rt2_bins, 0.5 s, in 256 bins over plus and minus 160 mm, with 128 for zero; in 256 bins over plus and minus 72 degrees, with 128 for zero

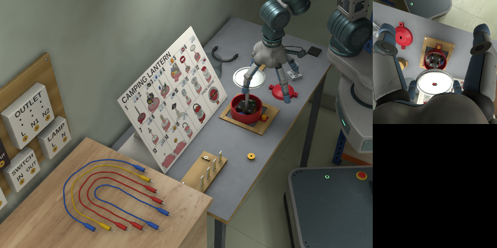R 417 -26 170, 0 0 -100, 89 46 0, 160, tips 0 -111 148, 110 0 149, 0 87 157, -88 0 157. Base. Camera 673 1286 1370, 1 -68 -73, -100 2 -3

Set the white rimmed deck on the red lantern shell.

0 130 128 125 128 126 128 0 128 128 128 128 128 128 128 128 128 128 128 128 128 128 128
